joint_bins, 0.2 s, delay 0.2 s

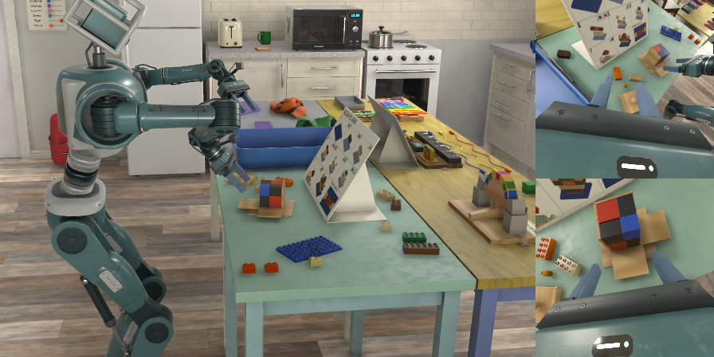R joints 91 11 -115 112 -134 90 128, 453 -42 83, 64 -20 -75, -32 -95 -1, 89. L joints 65 72 -58 95 -58 57 -48, 529 287 250, 42 -71 -56, -86 -51 0, 42. Torso joints 387. Base. Camera 82 -2049 797, 21 92 -32, 98 -22 1

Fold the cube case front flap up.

126 131 134 128 140 124 122 206 128 128 128 128 128 128 128 98 128 128 128 128
